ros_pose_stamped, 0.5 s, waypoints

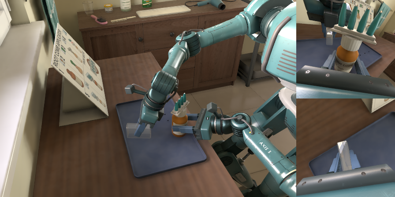R 582 27 55, 41 -8 -91, -20 -98 0, 25. L 438 13 50, 84 -48 -25, -50 -87 0, 52. Base. Camera 608 638 637, -9 -80 -59, -99 14 -4
right_pose: {position: {x: 0.5815, y: 0.0270, z: 0.0552}, orientation: {x: 0.972, y: -0.096, z: 0.215, w: 0.021}}
right_gripper: {position: 0.0253}
left_pose: {position: {x: 0.4383, y: 0.0133, z: 0.0501}, orientation: {x: 0.764, y: -0.204, z: 0.592, w: 0.159}}
left_gripper: {position: 0.0521}
base: {forward: 0.0000, left: 0.0000, turn_left: 0.000}

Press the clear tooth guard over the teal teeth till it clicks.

right_pose: {position: {x: 0.5183, y: 0.0086, z: 0.1760}, orientation: {x: 0.957, y: 0.198, z: 0.205, w: -0.053}}
right_gripper: {position: 0.0000}
left_pose: {position: {x: 0.4385, y: 0.0144, z: 0.0461}, orientation: {x: 0.767, y: -0.205, z: 0.588, w: 0.156}}
left_gripper: {position: 0.0471}
